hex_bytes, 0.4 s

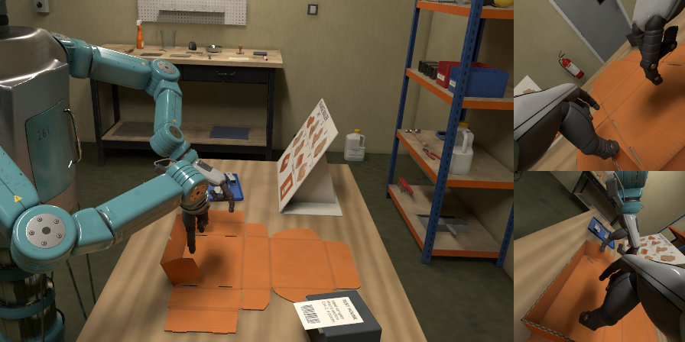R -120 566 960, 3 100 4, 13 -4 99, 48, tips 16 4 123, 15 89 124, 6 44 74. L -90 570 1119, 14 99 -3, -98 14 12, 47, tips 15 -4 123, 15 -89 124, 6 -44 74. Base. Camera 657, 1 38 93, 100 -4 0

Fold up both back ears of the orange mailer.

4575938346CD745BE77F77F27FA8038008008008008008006235658AA90384995182A800800800800800800800800800800800800
